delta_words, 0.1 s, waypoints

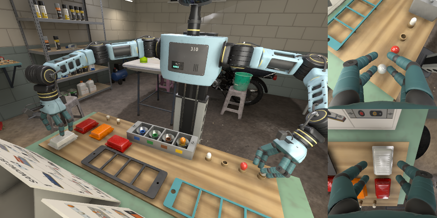R -415 380 524, 0 100 0, -91 0 42, 63, tips 19 -40 131, 19 40 131, -19 40 131, -19 -40 131. L 352 404 367, -61 79 -8, -13 0 99, 18, tips 19 17 131, 19 -17 131, -19 -19 132, -19 19 132. Base. Camera 464, 2 47 89, 100 -4 0

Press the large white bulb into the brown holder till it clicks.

R right 0 tipaway 0 open 1t500500500i500500500m500500500r500500500 L left 2 up 28 away 1 tipaway 0 open 1t500500500i500500500m500501499r500499500 B500501500
